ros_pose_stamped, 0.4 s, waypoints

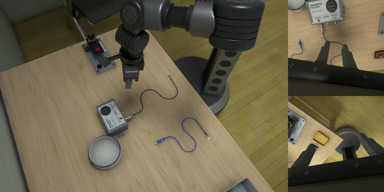R 523 72 250, 0 0 -100, 0 -100 0, 110. L 330 576 190, 11 5 -99, 32 -95 -2, 30. Camera 186 1012 871, 10 -49 -87, -98 -20 0
right_pose: {position: {x: 0.5227, y: 0.0722, z: 0.2500}, orientation: {x: 1.000, y: 0.000, z: 0.000, w: 0.000}}
right_gripper: {position: 0.1100}
left_pose: {position: {x: 0.3298, y: 0.5761, z: 0.1905}, orientation: {x: -0.985, y: -0.163, z: -0.057, w: 0.018}}
left_gripper: {position: 0.0301}

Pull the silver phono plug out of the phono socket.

right_pose: {position: {x: 0.5229, y: 0.0713, z: 0.2501}, orientation: {x: 1.000, y: 0.000, z: 0.000, w: 0.000}}
left_pose: {position: {x: 0.3094, y: 0.6309, z: 0.0715}, orientation: {x: -0.931, y: -0.340, z: -0.122, w: 0.046}}
